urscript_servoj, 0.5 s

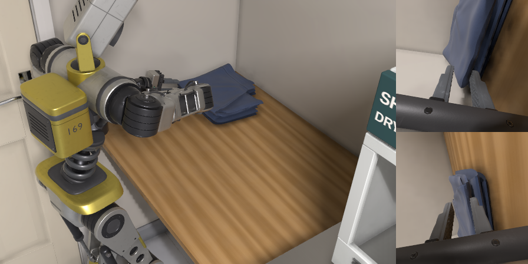R joints 71 -11 -117 75 17 -104 31, 506 26 898, 86 -39 -33, -33 6 -94, 28. L joints -1 8 -1 106 -153 33 -108, 540 200 899, 93 -24 -29, -29 5 -96, 28. Torso joints 447. Base. Camera -567 -1034 1900, 57 57 -60, 71 -70 1
servoj([1.2463, -0.1853, -2.0440, 1.3086, 0.2987, -1.8115, 0.5348]) # right
rq_move(190) # right
servoj([-0.0220, 0.1468, -0.0245, 1.8549, -2.6677, 0.5795, -1.8773]) # left
rq_move(191) # left
set_torso([0.447])
set_base([0.000, 0.000, 0.0000])

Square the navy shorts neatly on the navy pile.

servoj([1.2486, -0.1839, -2.0410, 1.3210, 0.2998, -1.8245, 0.5349]) # right
servoj([-0.0279, 0.1447, -0.0221, 1.8698, -2.6717, 0.5885, -1.8736]) # left
